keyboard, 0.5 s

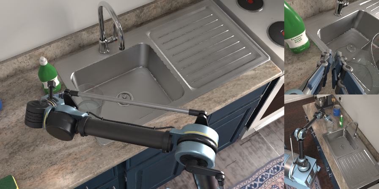R -271 1188 758, 21 68 71, 94 5 -33, 9. Camera 2229, 2 84 55, 100 -3 0

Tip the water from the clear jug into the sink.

> d64 r9 w59 q19 j8 x9
